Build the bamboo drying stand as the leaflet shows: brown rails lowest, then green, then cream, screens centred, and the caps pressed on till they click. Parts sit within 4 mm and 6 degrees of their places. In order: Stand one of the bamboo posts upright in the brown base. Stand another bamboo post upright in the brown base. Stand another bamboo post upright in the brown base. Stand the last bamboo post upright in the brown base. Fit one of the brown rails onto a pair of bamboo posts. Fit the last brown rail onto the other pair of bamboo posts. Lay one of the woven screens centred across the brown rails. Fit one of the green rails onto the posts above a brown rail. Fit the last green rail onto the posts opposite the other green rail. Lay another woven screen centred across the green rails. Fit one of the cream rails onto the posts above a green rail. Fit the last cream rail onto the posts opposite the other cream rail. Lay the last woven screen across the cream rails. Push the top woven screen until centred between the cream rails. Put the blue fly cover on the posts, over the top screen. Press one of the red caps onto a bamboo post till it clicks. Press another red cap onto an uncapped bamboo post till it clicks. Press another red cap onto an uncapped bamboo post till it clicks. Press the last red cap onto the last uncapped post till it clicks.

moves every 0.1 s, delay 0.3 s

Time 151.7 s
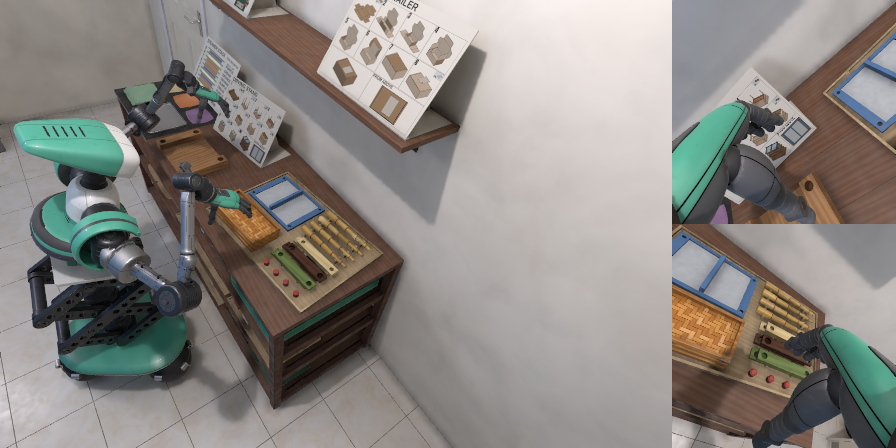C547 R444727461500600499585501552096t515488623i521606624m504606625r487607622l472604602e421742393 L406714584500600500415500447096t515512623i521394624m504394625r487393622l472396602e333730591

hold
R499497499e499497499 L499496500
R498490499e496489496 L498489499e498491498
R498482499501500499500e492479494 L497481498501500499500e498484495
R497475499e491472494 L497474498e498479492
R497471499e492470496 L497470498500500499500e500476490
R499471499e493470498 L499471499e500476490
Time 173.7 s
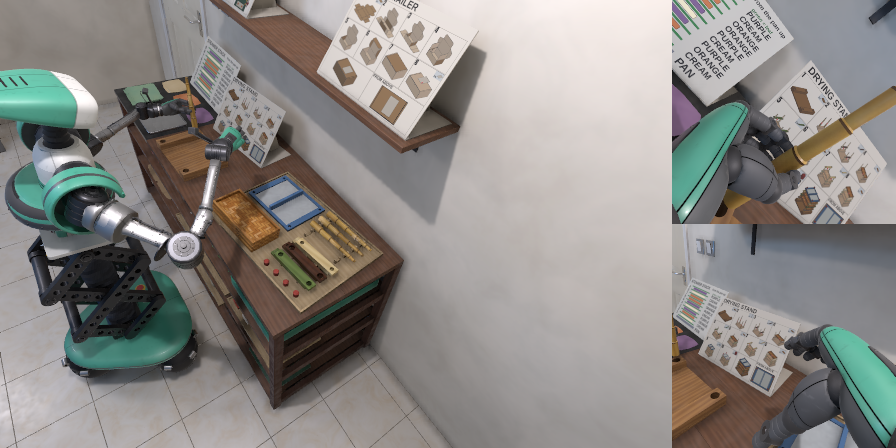C547 R426715543470577557546459579096t515488623i521606624m504606625r487607622l472604602e422720418 L359760663596503474474499404019t515472624i520439625m504438625r488438622l473442609e275756574

hold
hold
Lt503482495i500512496r500502499
hold
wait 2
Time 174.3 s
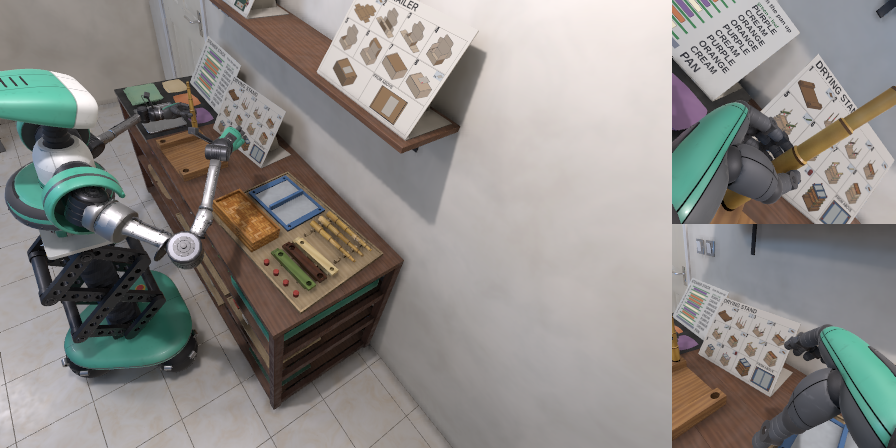C547 R426715542470577557546459579096t515488623i521606624m504606625r487607622l472604602e422720418 L359763663596503474474499403019t515472624i520439625m504438625r488438622l473442609e277757574

L499500500501500499500
L500501499502500499500
L500504499502500499500
L500506500
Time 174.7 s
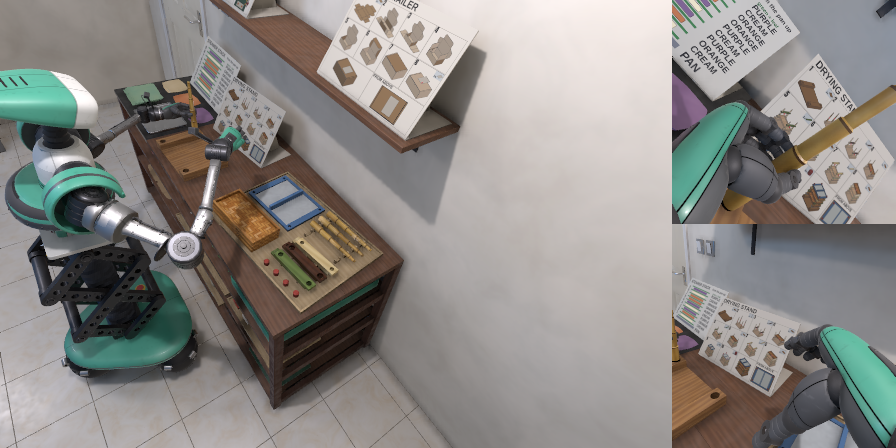C547 R426715542470577557546459579096t515488623i521606624m504606625r487607622l472604602e422720418 L359763663596503474474499403019t515472624i521439625m504438625r488438621l473442609e277757574

L499505500
hold
hold
L500499500
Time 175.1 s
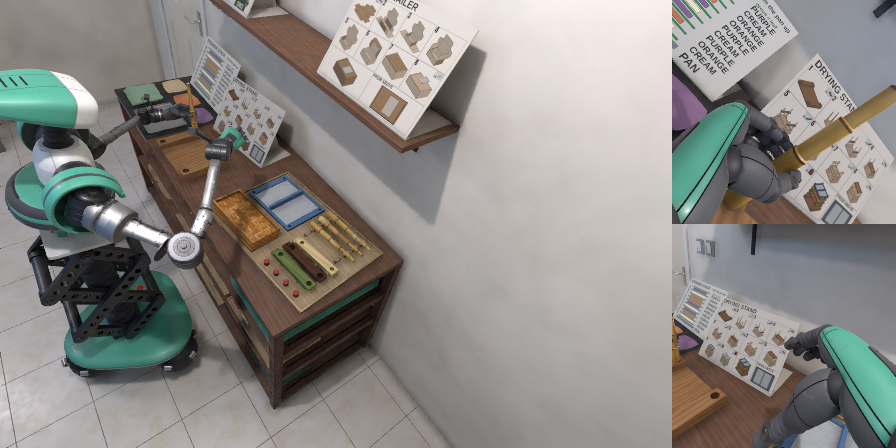C547 R426715542470577557546459579096t515488623i521606624m504606625r487607622l472604602e422720418 L359765663596503474474501404019t515472624i521439625m504438625r488438621l473442609e278757573

L500500500
L500506500
L500512500t501482495r500501500
L500516500500499501500
L500515500
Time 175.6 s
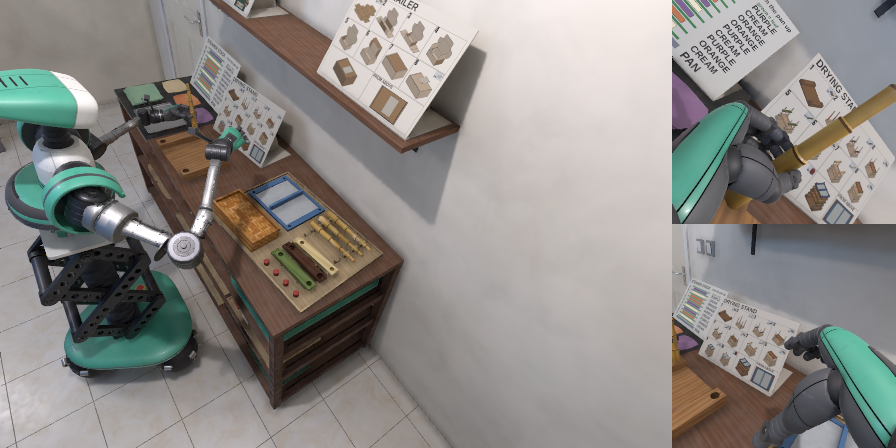C547 R426715542470577557546459579096t515488623i521606624m504606625r487607622l472604602e422720418 L359766663596503474474501404019t515472624i521439625m504438625r488438621l473442609e278757573

L500510500
hold
hold
Lt501487497i500509497m500501500
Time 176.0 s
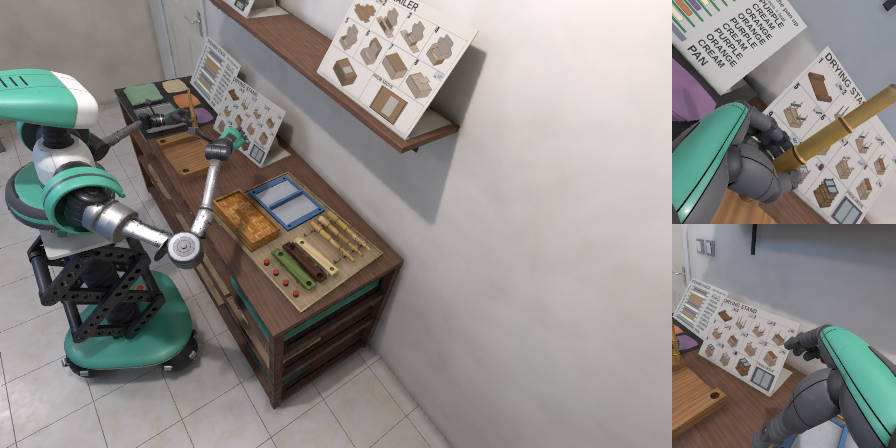C547 R426715542470577557546459579096t515488623i521606624m504606625r487607622l472604602e422720418 L359772663597503474474501403019t515472624i521439625m504438625r488438622l473442609e281758573

Lt500496499i500503499r500501500
Lt500501500i500499500m500499500r500499500l500499500
Lt500501500i500499500m500499500r500498500l500498500
Lt500502500i500498500m500498500r500497500l500497500
Lt500502500i500498500m500497500r500497500l500497500
Lt500505500i500493500m500494500r500493500l500493500
Li500493500m500494500r500493500l499488500
Lt500502500l500490500
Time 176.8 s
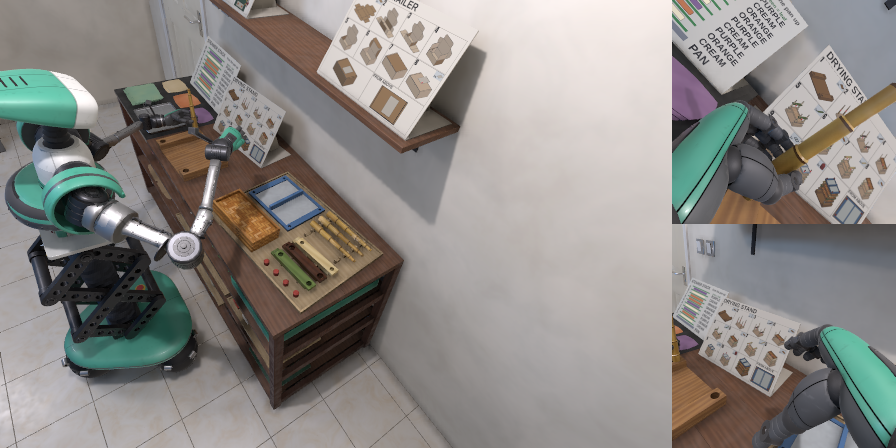C547 R426715542470577557546459579096t515488623i521606624m504606625r487607622l472604602e422720418 L359772663597504474474501403024t516474625i521436626m504436625r488435622l473440609e281758573

Ll500493500
Lm500499500l500497500
hold
L498499501t499500500
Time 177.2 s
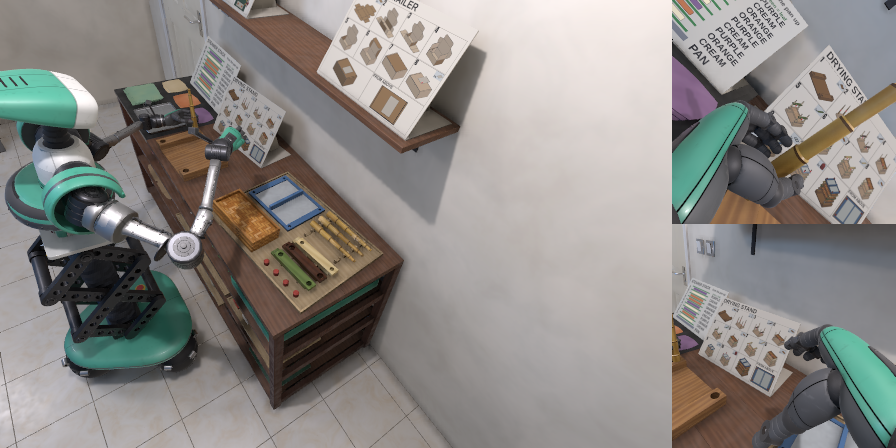C547 R426715542470577557546459579096t515488623i521606624m504606625r487607622l472604602e422720418 L359772663597504474474501403034t516478625i521430626m504430625r488429622l472429609e281758573

L491499503
L482496505
L474486507
L471475508500500501500t500499500i500501500r500502500l500502500
L470471506502499506500t501494499i500503500m500501500e466489503
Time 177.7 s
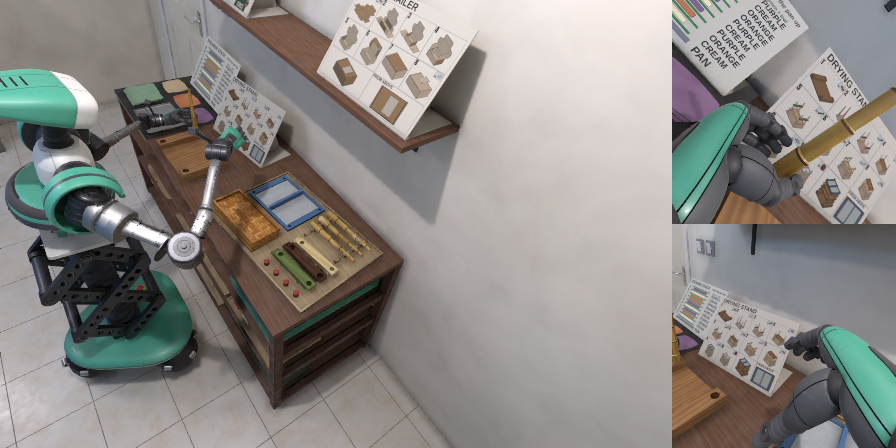C547 R426715542470577557546459579096t515488623i521606624m504606625r487607622l472604602e422720418 L357772664597504474474501403034t515478625i521429626m504429625r488428622l472426609e281758573

L470474504504498511500t500498500i500502500m500502500
L471482503505497515500t500495499i500503499
L473491503505497517500t500501500i500499500
L474496502506496518500t500501500i500499500
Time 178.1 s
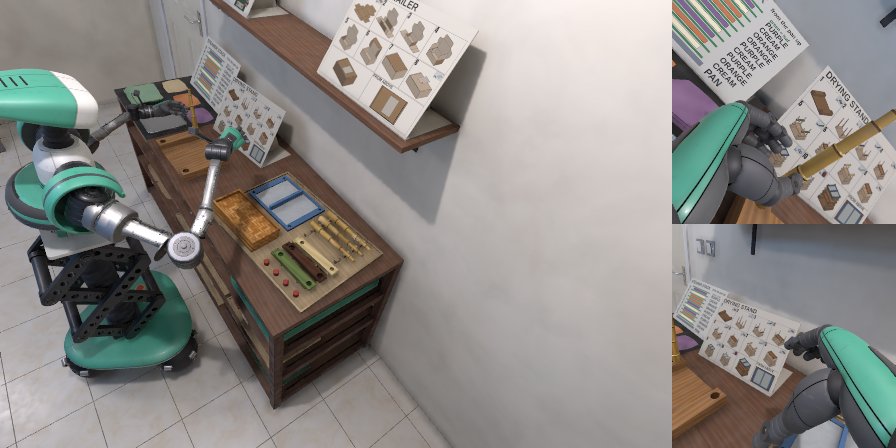C547 R426715543470577557546459579096t515488623i521606624m504606625r487607622l472604602e422720418 L345763667597509476476501403031t515475624i521431626m504429625r488430622l472428609e271755574

L475497502506496518500
L475497502506496518500
L475497503506496518500
L475498503506496519500
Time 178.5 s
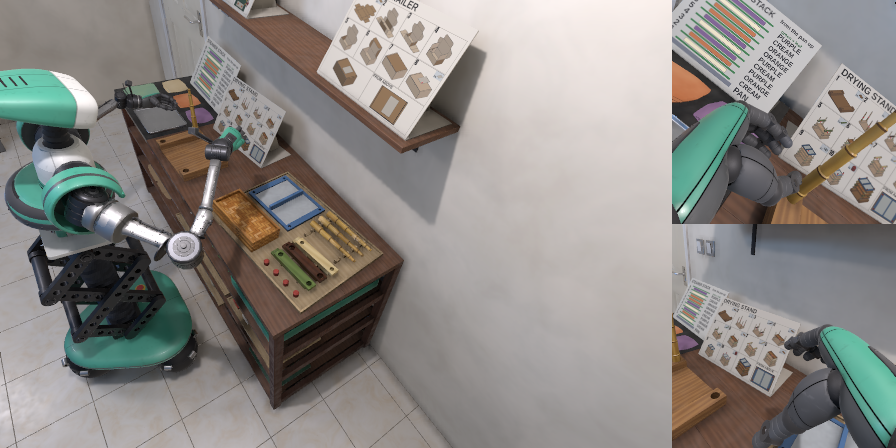C547 R426715543470577557546459579096t515488623i521606624m504606625r487607622l472604602e422720417 L332760668592534483481503402029t515475624i521431625m504431625r488430622l472428609e256748573

L475498503506497519500
L475498503506497518500
L475498502506496518500
L475500502506496518500
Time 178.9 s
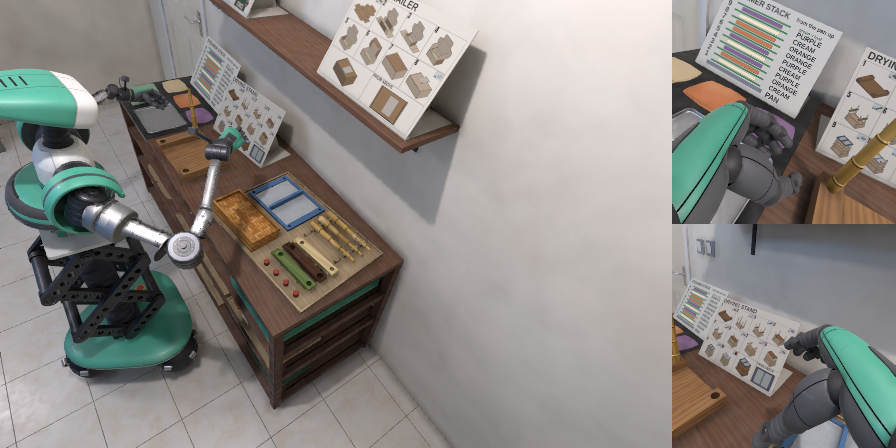C547 R426715542470577557546459579096t515488623i521606624m504606625r487607622l472604602e422720417 L322760670583556491486506401030t515475624i521431625m504431625r488430622l472428609e245739572

L475501503506496518500
L475504504506496518500
L475506504506496519500e491488497
L475508503506496519500
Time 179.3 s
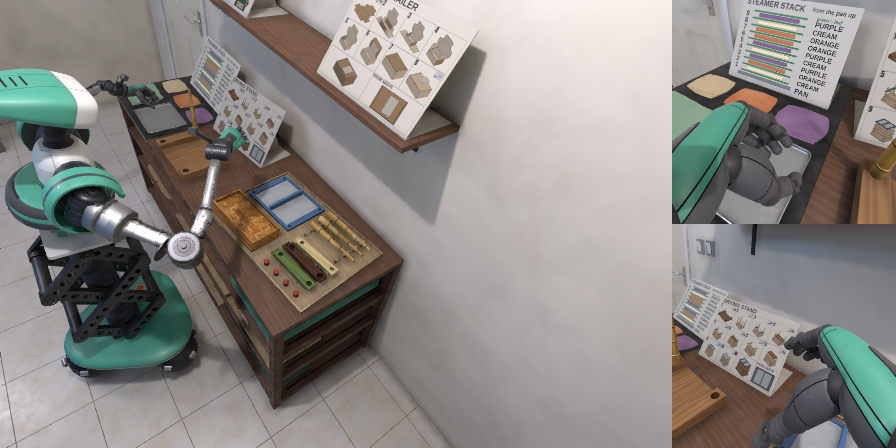C547 R426715542470577557546459579096t515488623i521606624m504606625r487607622l472604602e422720417 L309761671563577502489511401030t515475624i521431625m504431625r488430622l472428609e238731571

L475510503506495518500
L475512503506495518500
L474514504506496518500
L475515504506496518500
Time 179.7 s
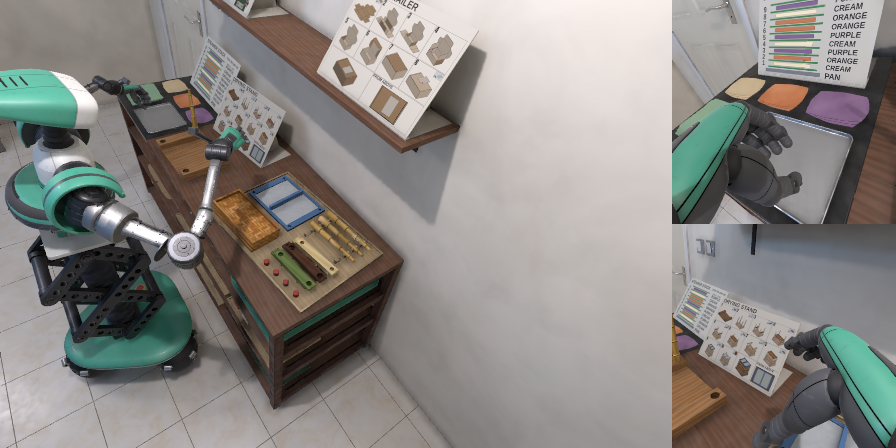C547 R426715542470577557546459579096t515488623i521606624m504606625r487607622l472604602e422720418 L297763673540591512492516402030t515475624i521431625m504431625r488430622l472428609e234727569

L475517504506496518500
L481515503505497514500
L486511502503497510500
L493506501
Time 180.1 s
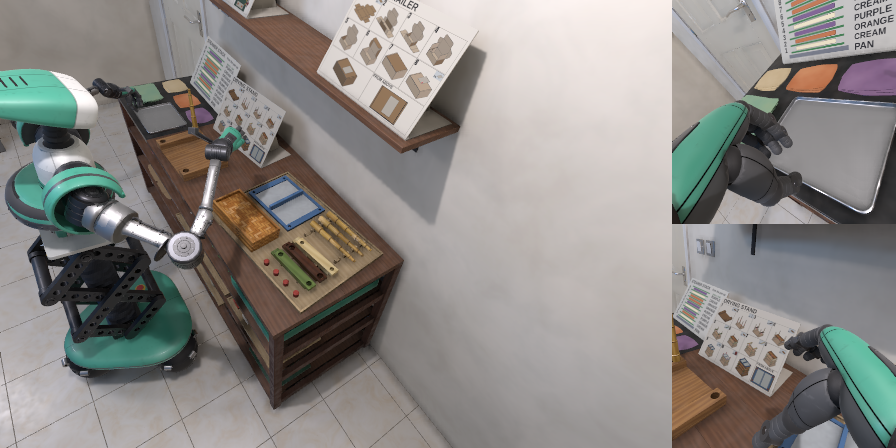C547 R426715542470577557546459579096t515488623i521606624m504606625r487607622l472604602e422720418 L287769674518596520493521403030t515475624i521431625m504431625r488430622l472428609e233726568

L498502500501500502500
hold
hold
hold
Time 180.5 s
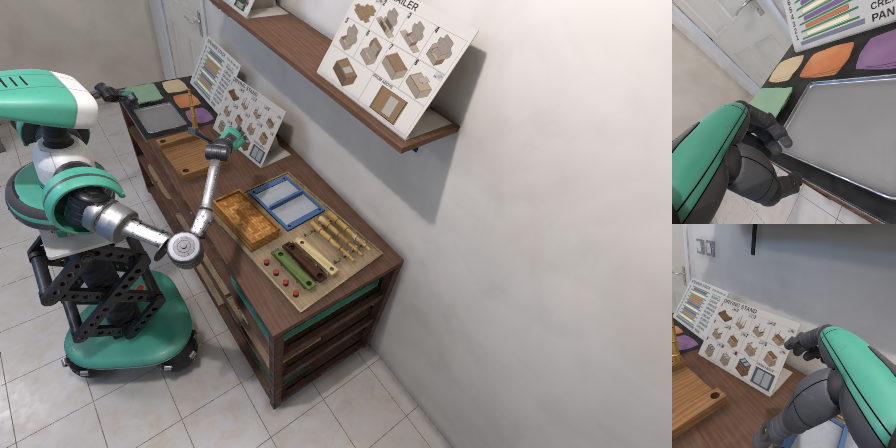C547 R426715542470577557546459579096t515488623i521606624m504606625r487607622l472604602e422720418 L280773675502597524493525403030t515475624i521431625m504431625r488430622l473428609e233727567

B501493496
B502481487
B504467478
B505455470
B506444464
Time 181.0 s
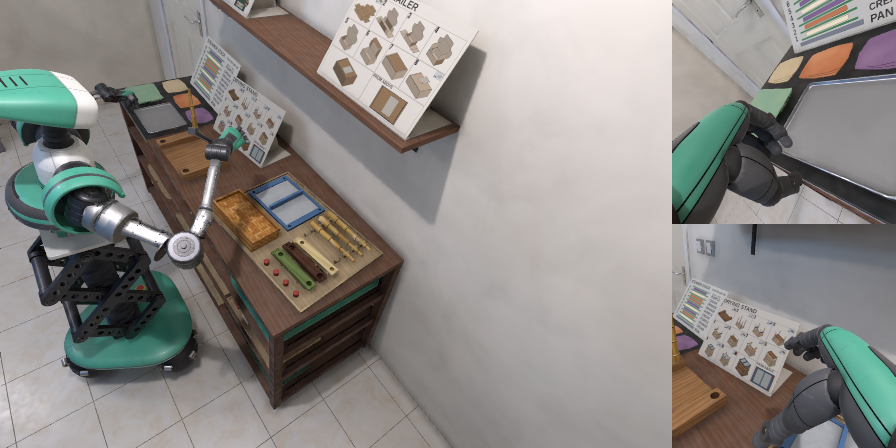C547 R427715542471577557546459579096t515488623i521606624m504606625r487607622l472604602e423720417 L281774675502597525492525403030t515475624i521431625m504431625r488430622l472428609e233727567

B505438460
B506435458
B506436457
B506439459
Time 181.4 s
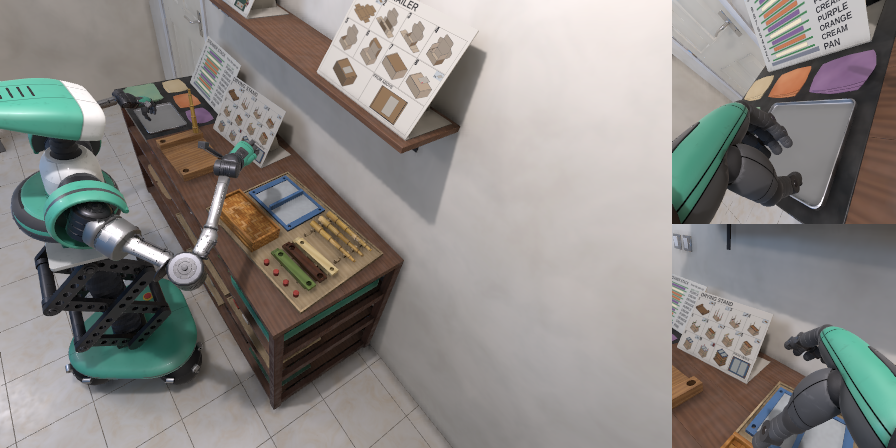C547 R444715520475577559552459575096t515488623i521606624m504606625r487607622l472604602e429720395 L309774664504597524485525404030t515475624i521431625m504431625r488430622l472428609e253727560

B505447465
B504456472
B503469479
B502483488
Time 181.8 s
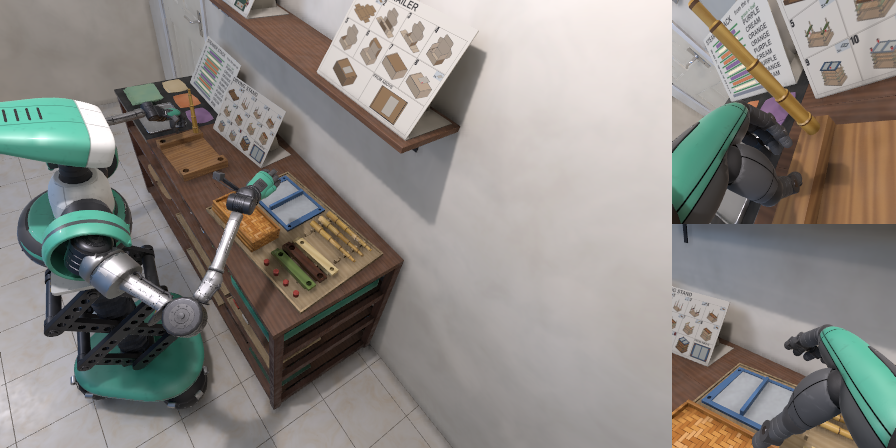C547 R463715487482577561560459569096t515488623i521606624m504606625r487607622l472604602e436720362 L345773645507597524475525407030t515475624i521431625m504431625r488430622l473428609e280727547

B502491494
B505487491
B510475483
B515462474
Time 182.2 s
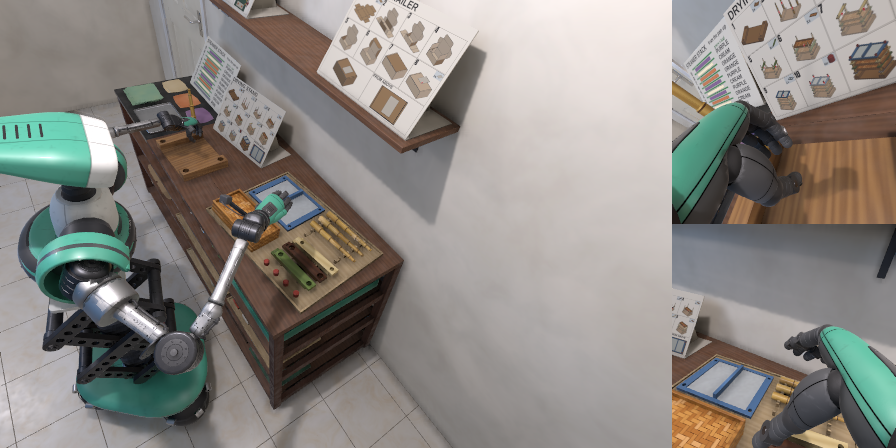C547 R475715462486576563565459564096t515488623i521606624m504606625r487607622l472604602e438720344 L369772629508597524467525409030t515475624i521431625m504431625r488430622l473428609e294727538

B518451468
L503495495 B521444462
B522440459
B522439458
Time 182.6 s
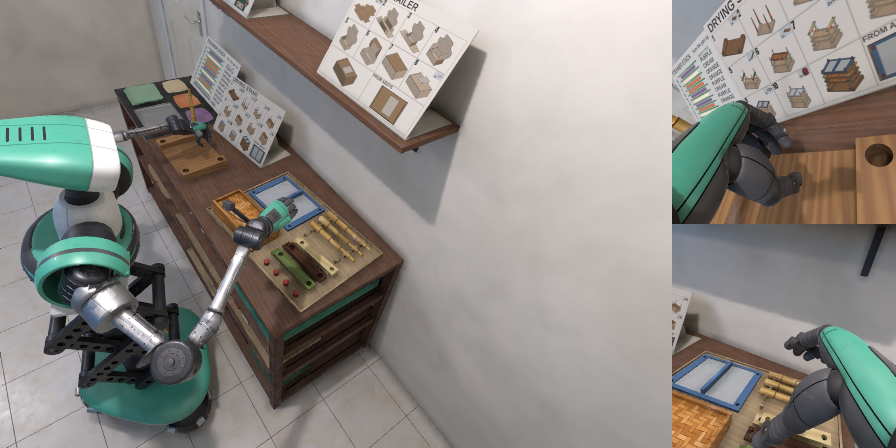C547 R479714455489577562567459562096t515488623i521606624m504606625r487607622l472604602e441720332 L379775625510597522465525410030t515475624i521431625m504431625r488430622l472428609e306727533

B521442461
B519448464
B517456470
B513467477
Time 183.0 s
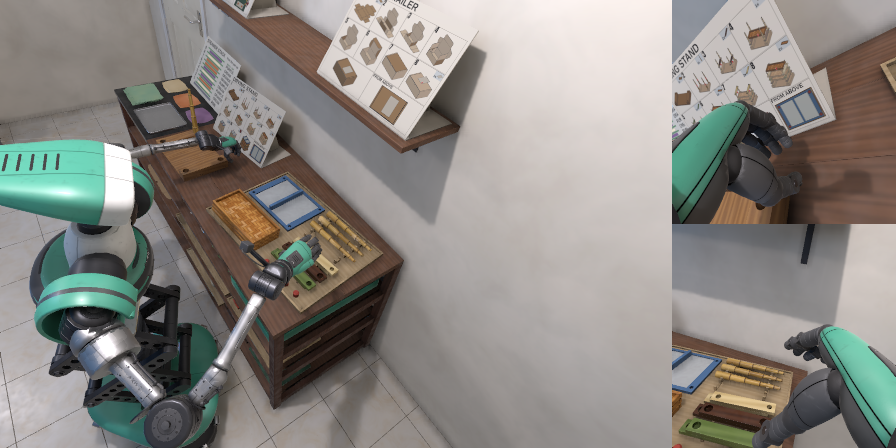C547 R501715415496577564574459553096t515488623i521606624m504606625r487607622l472604602e446720303 L423774596512597522453525415030t515475624i521431625m504431625r488430622l472428609e335727517

B508480486
B504490493
B506490493
B513481485
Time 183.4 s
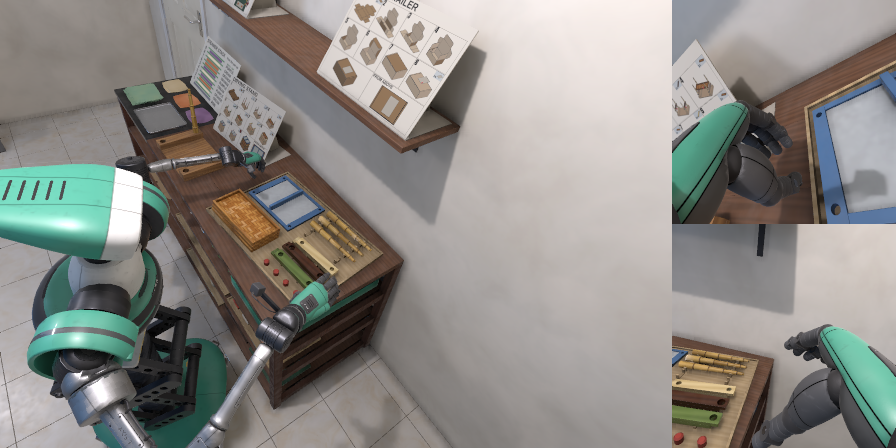C547 R512715388501576564578459547096t515488623i521606624m504606625r487607622l472604602e448720280 L448773575514597521447525419030t515475624i521431625m504431625r488430622l473428609e356727503

B521469476
B527459469
B532452463
B534448460
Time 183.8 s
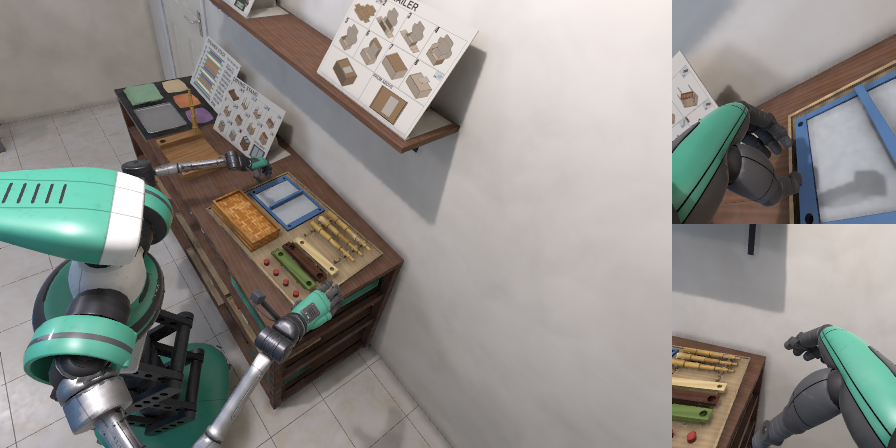C547 R515714379504577563580459544096t515488623i521606624m504606625r487607622l472604602e448720272 L458774568515597520444525421030t515475624i521431625m504431625r488430622l472428609e363727498

B535446459
B534447459
B532452462
B527459468
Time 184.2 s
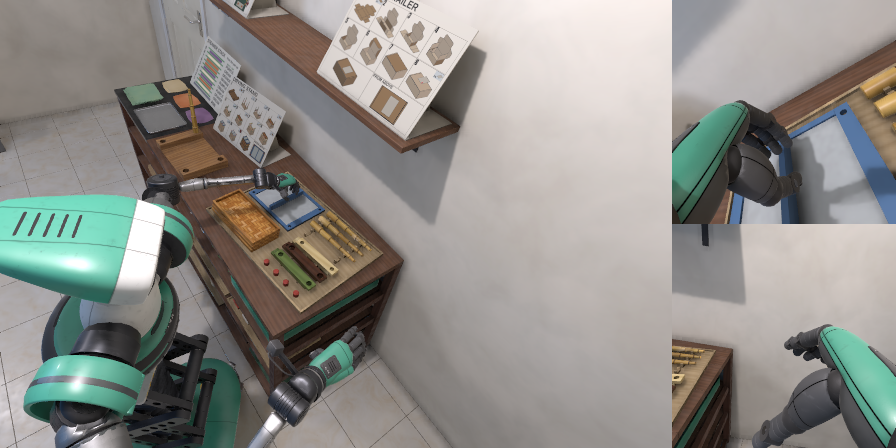C547 R530715346510577563584459536096t515488623i521606624m504606625r487607622l472604602e451720249 L492773540517597519436525427030t515475624i521431625m504431625r488430622l472428609e389727482

B521468476
B513479484
hold
hold
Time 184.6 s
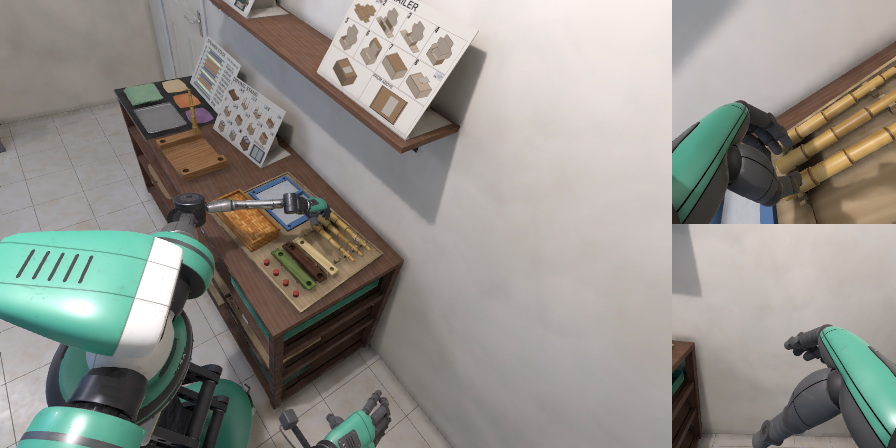C547 R540715311517577562587459526096t515488623i521606624m504606625r487607622l472604602e452720223 L524773508518597517429525434030t515475624i521431625m504431625r488430622l472428609e415727462

hold
hold
hold
hold
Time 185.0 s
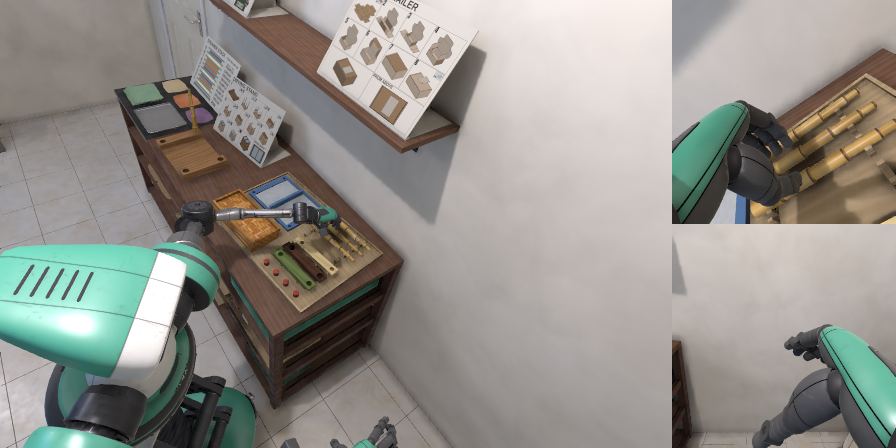C547 R541715302519577561588459524096t515488623i521606624m504606625r487607622l472604602e451720217 L531773500519597517427525436030t515475624i521431625m504431625r488430622l472428609e421727456

hold
hold
hold
hold
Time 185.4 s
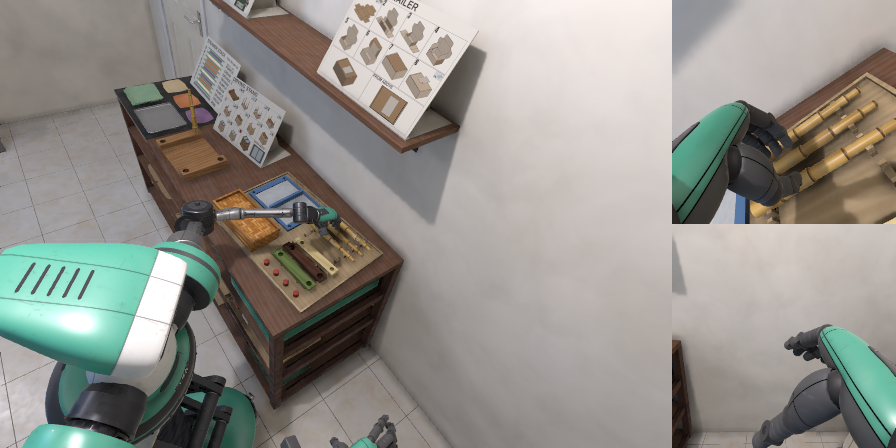C547 R542715302519577561588459524096t515488623i521606624m504606625r487607622l472604602e451720216 L531773500519597516427525436030t515475624i521431625m504431625r488430622l472428609e421727456

L500500500
L500505504500499500500
L499512509500498500500
L499522515500497501500
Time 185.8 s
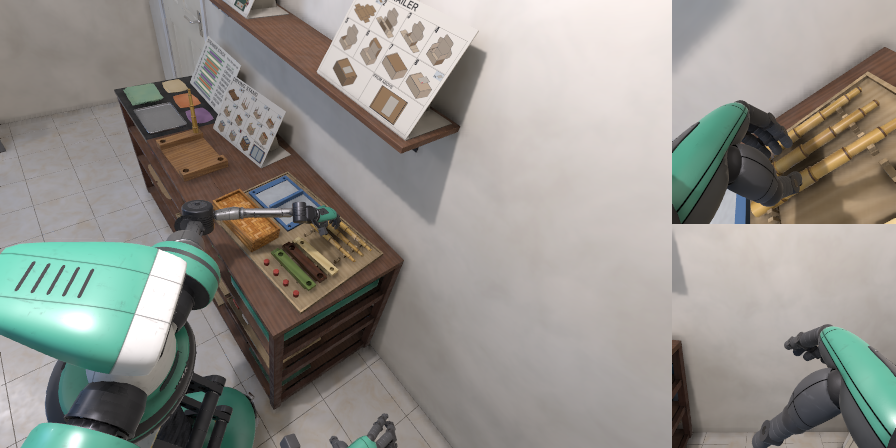C547 R541715303519577561588459524096t515488623i521606624m504606625r487607622l472604602e451720217 L530773500519597516427525436030t515475624i521431625m504431625r488430622l472428609e421727456

L499529517501496501500
L500531512
L500528505500498500500
L499522501
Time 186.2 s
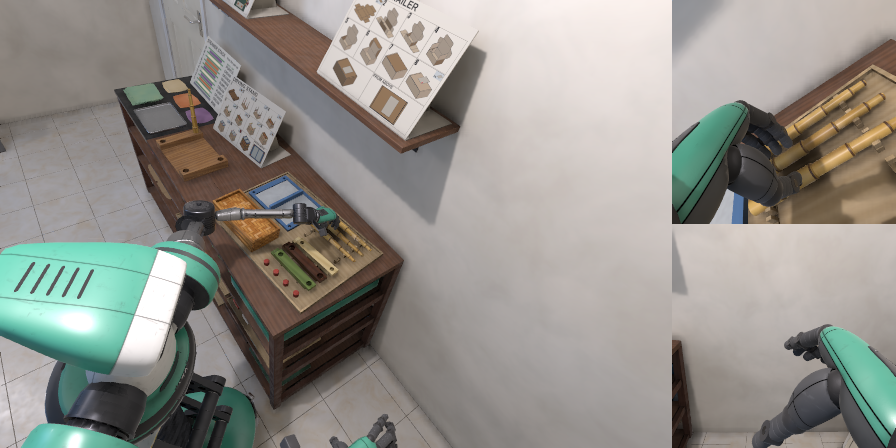C547 R541715303519577561588459524096t515488623i521606624m504606625r487607622l472604602e451720217 L530778503518597517428524435030t515475624i521431625m504431625r488430622l472428609e422727456

L499515501
L499508500
hold
hold
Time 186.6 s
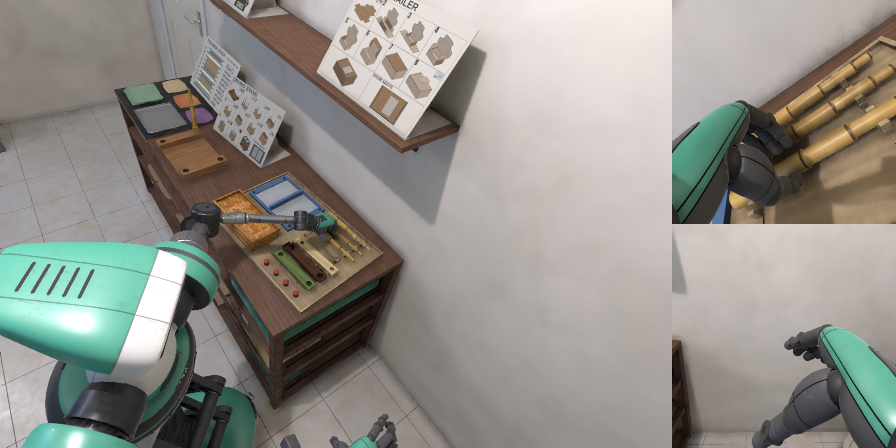C547 R542715303519577561588459524096t515488623i521606624m504606625r487607622l472604602e451720217 L530790506517597518430524433030t515475624i521431625m504431625r488430622l472428609e426729456

Lt500498500i500503500m500503500r500503500l500503500
L500500500t500496500i500505500m500505500r500506500l500505500
Lt500496500i500505500l500505500
Lt500496500i500505500m500505500r500506500l500505500
Lt500501500i500505500m500505500r500506500l500505500
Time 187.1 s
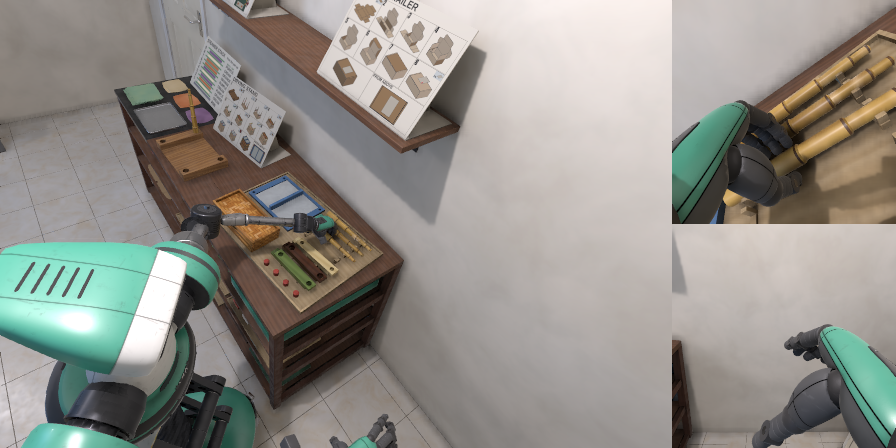C547 R542715303519577561588459524096t515488623i521606624m504606625r487607622l472604602e451720217 L530792506517597518430524433029t515475624i521431625m504431625r488430622l472429609e426730456

Lt500499500i500501500m500501500r500501499l500505500
Lt501492498i500503499m500501499r500503499l500504500
Lt501485496i500505498m501502498r500503499
Lt502482494i500508497m501504498r500502499
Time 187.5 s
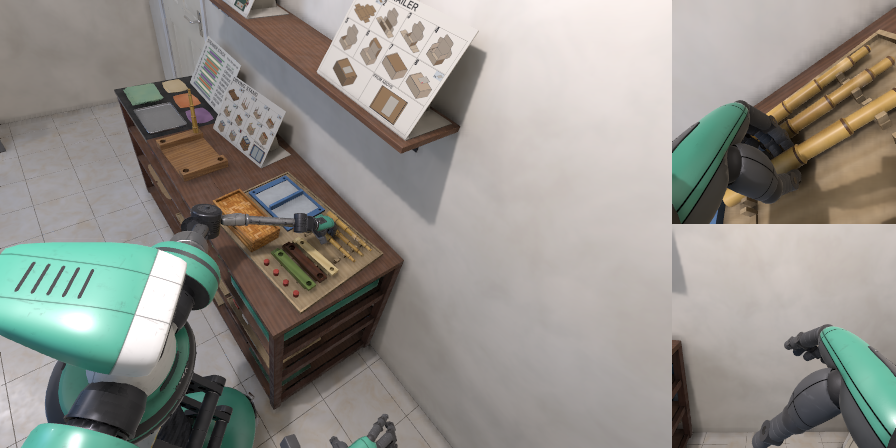C547 R542715303519577561588459524096t515488623i521606624m504606625r487607622l472604602e451720217 L530792506517597518430524433022t515473625i521436626m504436626r487436622l472435609e426730456

Lt501483495r500503499
Li499509497m500505498r501504499l500501500
Lr501503499
hold
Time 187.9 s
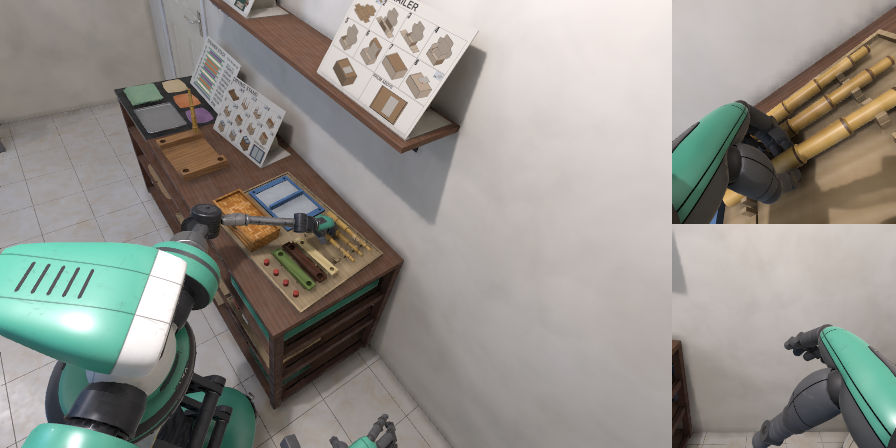C547 R542715303519577561588459524096t515488623i521606624m504606625r487607622l472604602e451720217 L530792506517597518430524433020t515471624i521437625m504436625r487436622l473439609e426730456

L500498500r500504499e500497501
L500490500e498494502
L500479499e495493502
L500464499e494491503
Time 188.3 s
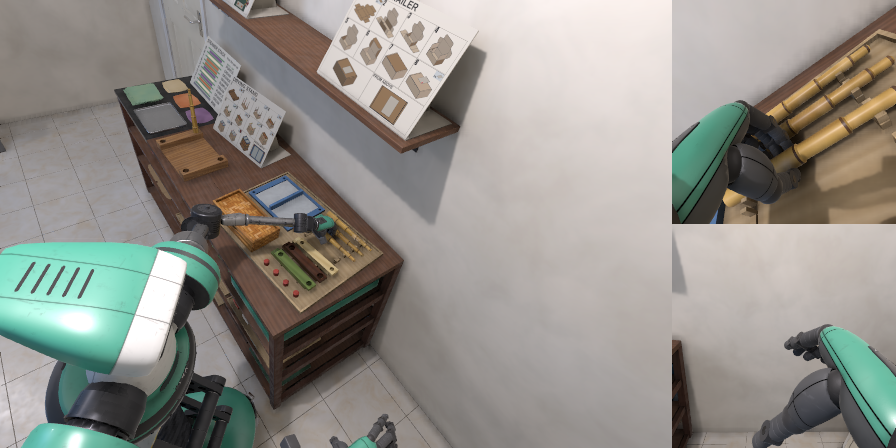C547 R542715303519577561588459524096t515488623i521606624m504606625r487607622l472604602e451720217 L530792506517597518430524433019t515471624i521437625m504436625r488436622l472439609e426730456

L501452498499500499500
L505447493496501496500
L509449488492501494500
L514458484488501491500
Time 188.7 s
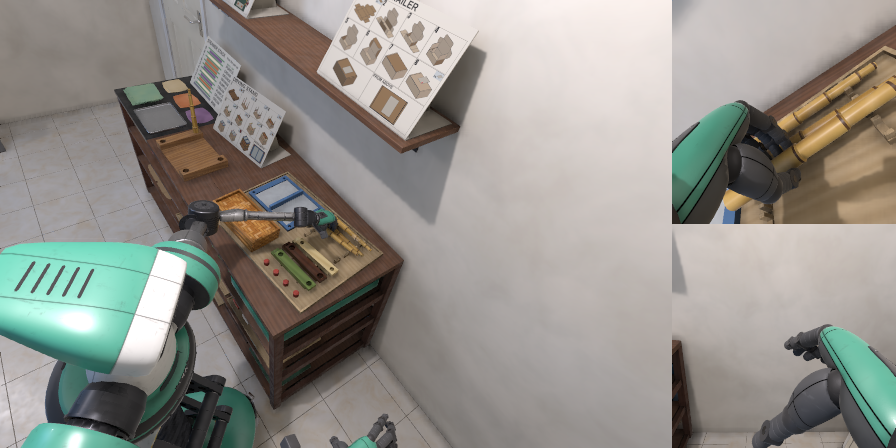C547 R542715303519577561588459524096t515488623i521606624m504606625r487607622l472604602e451720217 L530782506517597518430524432019t516471624i521437625m504437625r487438622l473440609e424727457

L517466481486502489500e503498501
L517473480485502488500
L517476479484501488500
L517480479484501487500
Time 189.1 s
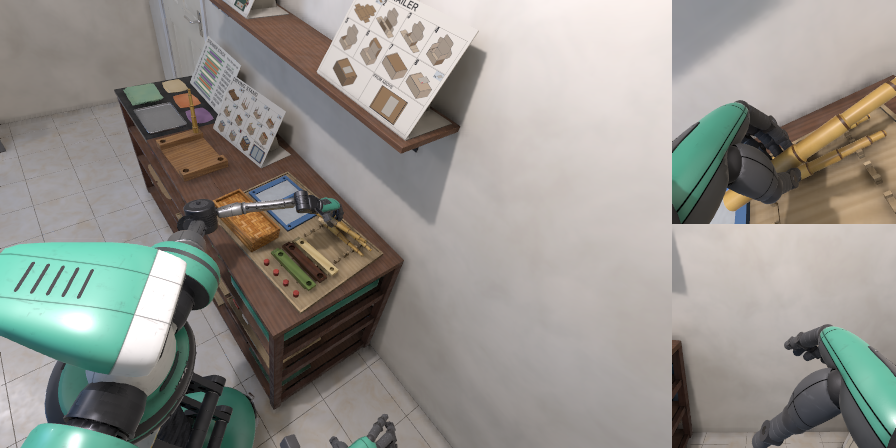C547 R541715303519577561588459524096t515488623i521606624m504606625r487607622l472604602e451720217 L534764502525596508432523431019t516471624i521437625m504437625r487438622l473440609e423726457

L517484479484501487500
L516489480484501488500
L517493480484502488500
L517497480485502488500
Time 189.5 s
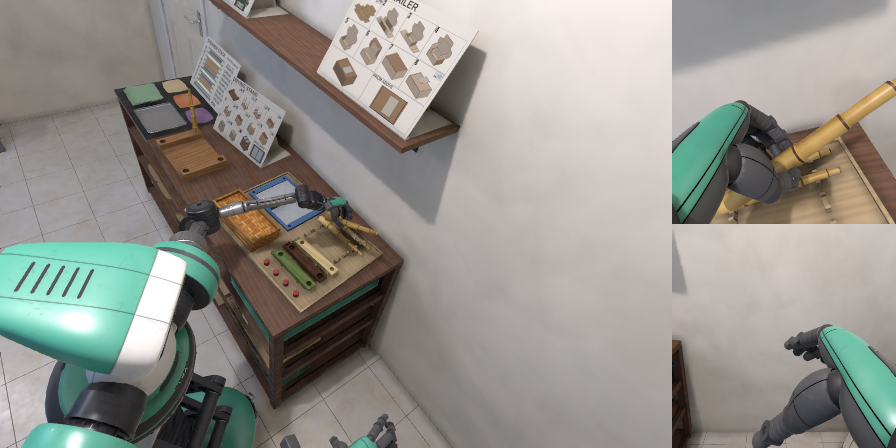C547 R541715303519577561588459524096t515488623i521606624m504606625r487607622l472604602e451720217 L542754493543590487435521427019t516471624i521437625m504437625r487438622l473440609e424727457

L516499479485501487500
L516501479484501487500t499484495m500504499l500501500
L517501479484501487500
L517502480484501488500
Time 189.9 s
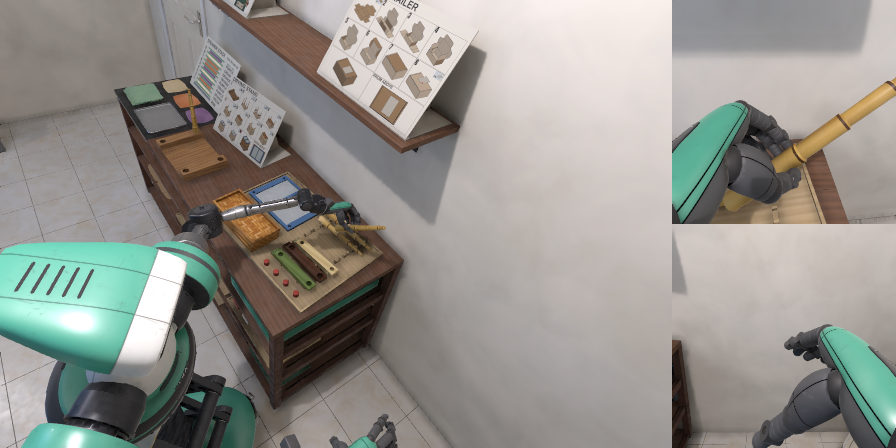C547 R542715303519577561588459524096t515488623i521606624m504606625r487607622l472604602e451720217 L551751483559574466436516424019t516471624i521437625m504437625r487438622l473440609e426730456

L517502480484501488500
L517502480484501487500
L517502480485501487500
L517502480485501488500
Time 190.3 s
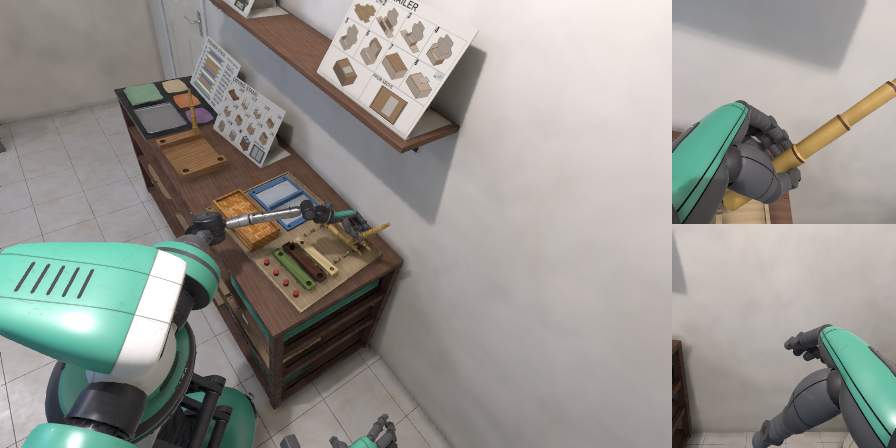C547 R541715303519577561588459524096t515488623i521606624m504606625r487607622l472604602e451720217 L558751474569555453438511423019t516471624i521437625m504437625r487438622l473441609e429735453

L518502480485501488500
L517502480484501487500
L517502481485501488500
L514501484488500490500
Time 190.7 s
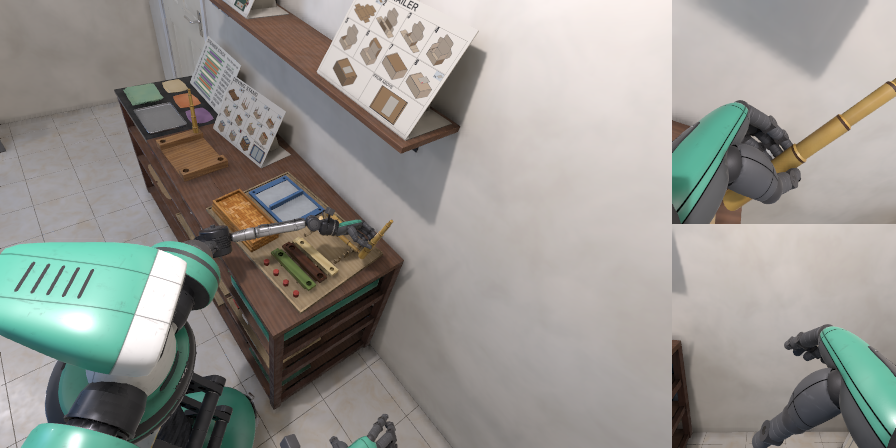C547 R541715303519577561588459524096t515488623i521606624m504606625r487607622l472604602e451720217 L566751465575530442438506422019t516471624i521437625m504437625r487438622l473441609e434744448

L510501489492500493500
L504501494496500496500
hold
hold
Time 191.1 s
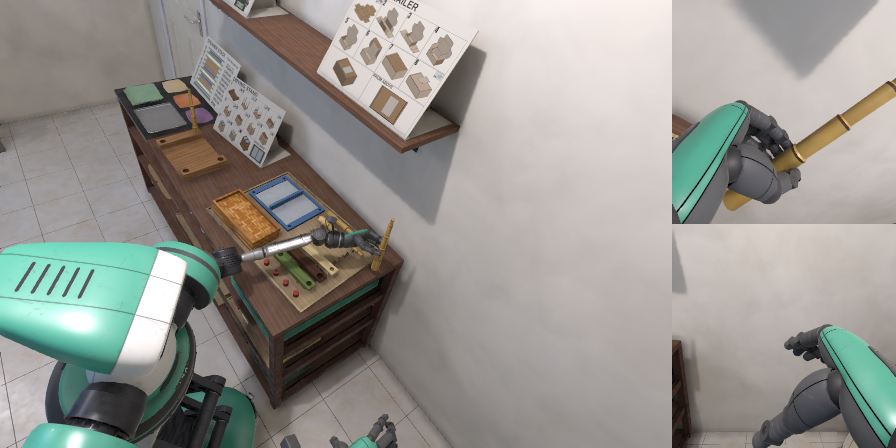C547 R542715303519577561588459524096t515488623i521606624m504606625r487607622l472604602e451720217 L574751457577505437437501423019t516471624i521437625m504437625r487438622l473441609e443756436

hold
hold
B497505507
B492512518
Lt498484496 B486521530
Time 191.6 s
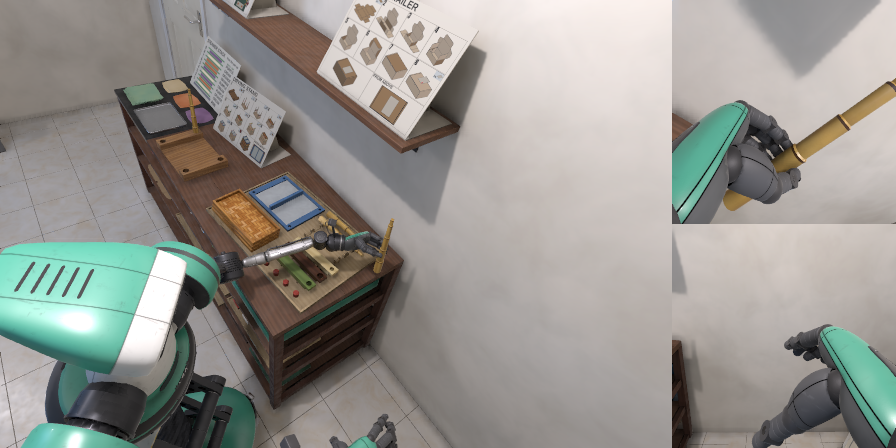C547 R541715303519577561588459524096t515488623i521606624m504606625r487607622l472604602e451720217 L575751455577500437437500423019t516471624i521437625m504437625r487438622l473441609e445759433

L498501505499500500500 B480528541
B476534550
B473537555
B473539557
